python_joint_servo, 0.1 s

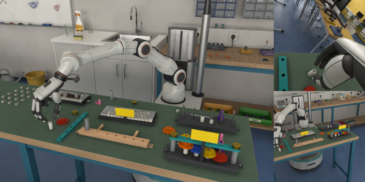R joints 36 45 51 -15 52 -12, 743 -481 915, 3 -3 -100, 79 -61 4, 26, tips 21 43 176, 33 90 178, 9 90 178, -14 57 94, -30 55 84. Torso joints 361. Base. Camera 1560 249 1513, -86 -30 -41, -32 95 0
arm.servo_j([0.636, 0.782, 0.892, -0.261, 0.909, -0.209])
arm.gripper.move(0.026)
arm.move_thumb(0.021, 0.043, 0.176)
arm.move_index(0.033, 0.090, 0.178)
arm.move_middle(0.009, 0.090, 0.178)
arm.move_ring(-0.014, 0.057, 0.094)
arm.move_little(-0.030, 0.055, 0.084)
torso.move(0.361)
base.move(0.000, 0.000, 0.000)

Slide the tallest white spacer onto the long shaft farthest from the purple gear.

arm.servo_j([0.633, 0.778, 0.898, -0.263, 0.907, -0.205])
